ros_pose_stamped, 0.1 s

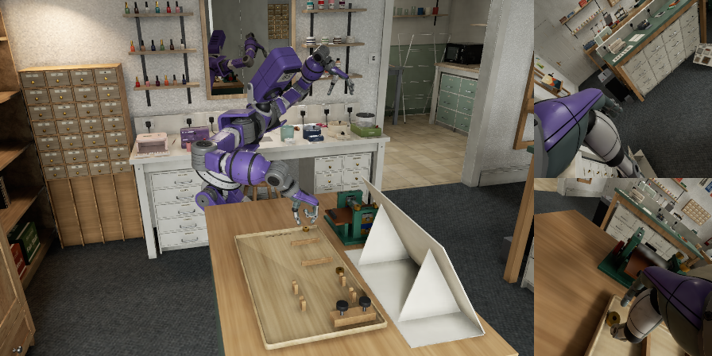R 416 -490 908, 0 0 -100, 87 49 0, 19, tips 15 23 124, 15 71 126, 6 43 74, -10 40 66. L 402 381 1205, 0 0 -100, -94 -34 0, 96, tips 15 12 123, 21 -106 124, 4 -106 125, -13 -107 122. Base. Camera 679 -1718 1580, -29 88 -37, 95 30 -2
right_pose: {position: {x: 0.4156, y: -0.4897, z: 0.9081}, orientation: {x: -0.507, y: -0.862, z: -0.001, w: 0.002}}
right_gripper: {position: 0.0193}
right_thumb: {thumb_x: 0.0152, thumb_y: 0.0229, thumb_z: 0.1242}
right_index: {index_x: 0.0153, index_y: 0.0710, index_z: 0.1256}
right_middle: {middle_x: 0.0060, middle_y: 0.0434, middle_z: 0.0743}
right_ring: {ring_x: -0.0098, ring_y: 0.0403, ring_z: 0.0661}
left_pose: {position: {x: 0.4023, y: 0.3805, z: 1.2052}, orientation: {x: 0.819, y: -0.574, z: -0.001, w: 0.001}}
left_gripper: {position: 0.0960}
left_thumb: {thumb_x: 0.0151, thumb_y: 0.0120, thumb_z: 0.1231}
left_index: {index_x: 0.0211, index_y: -0.1057, index_z: 0.1242}
left_middle: {middle_x: 0.0040, middle_y: -0.1062, middle_z: 0.1253}
left_ring: {ring_x: -0.0125, ring_y: -0.1069, ring_z: 0.1216}
base: {forward: 0.0000, left: 0.0000, turn_left: 0.000}

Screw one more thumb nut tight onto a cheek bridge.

right_pose: {position: {x: 0.4165, y: -0.4897, z: 0.8913}, orientation: {x: -0.507, y: -0.862, z: -0.001, w: 0.000}}
right_gripper: {position: 0.0191}
right_thumb: {thumb_x: 0.0150, thumb_y: 0.0230, thumb_z: 0.1244}
right_index: {index_x: 0.0150, index_y: 0.0709, index_z: 0.1256}
right_middle: {middle_x: 0.0060, middle_y: 0.0438, middle_z: 0.0746}
right_ring: {ring_x: -0.0098, ring_y: 0.0403, ring_z: 0.0663}
left_pose: {position: {x: 0.4023, y: 0.3807, z: 1.2050}, orientation: {x: 0.819, y: -0.574, z: -0.001, w: 0.001}}
base: {forward: 0.0000, left: -0.0003, turn_left: 0.000}
